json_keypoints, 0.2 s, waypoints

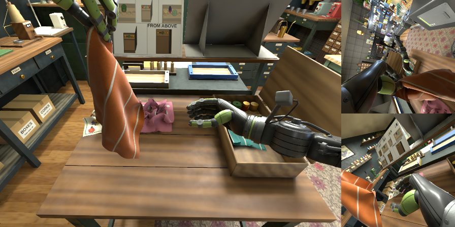R 434 -50 257, 0 98 -21, 100 1 2, 40, tips 15 20 124, 21 74 125, 4 75 125, -13 75 122, -28 77 109. L 418 133 466, 40 -23 -89, 38 92 -6, 0, tips 16 -39 125, 21 -52 126, 2 -47 125, -13 -47 121, -28 -49 109. Base. Head 0 40. Camera 108 13 539, 76 -1 -65, 0 -100 1
{"right": {"points": [434.3, -167.5, 282.1, 403.9, -50.4, 256.4, 463.6, -49.9, 257.3], "thumb": [15.0, 19.7, 124.2], "index": [21.3, 74.2, 125.1], "middle": [4.1, 74.5, 125.2], "ring": [-12.7, 74.6, 122.1], "little": [-27.9, 76.8, 108.9]}, "left": {"points": [369.7, 160.2, 572.5, 422.0, 141.8, 465.7, 414.3, 123.4, 466.9], "thumb": [15.9, -38.9, 125.1], "index": [21.2, -51.9, 126.1], "middle": [2.3, -46.7, 125.3], "ring": [-13.0, -47.3, 121.2], "little": [-27.7, -49.0, 109.3]}, "base": [0.0, 0.0, 0.000], "head": [-0.001, 0.699]}

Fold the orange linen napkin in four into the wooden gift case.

{"right": {"points": [435.2, -161.1, 284.0, 402.7, -44.5, 259.0, 462.5, -43.0, 259.9], "thumb": [15.1, 19.5, 124.2], "middle": [4.2, 74.6, 125.1], "ring": [-12.7, 74.7, 122.0], "little": [-27.8, 77.0, 108.9]}, "left": {"points": [365.5, 165.2, 567.7, 418.3, 140.9, 462.3, 408.0, 123.8, 463.0], "thumb": [19.0, -71.7, 108.7], "index": [18.9, -31.8, 116.8], "middle": [4.6, -39.1, 121.1], "ring": [-13.0, -47.1, 121.1], "little": [-27.6, -49.0, 109.3]}, "base": [-0.1, 0.0, 0.000]}
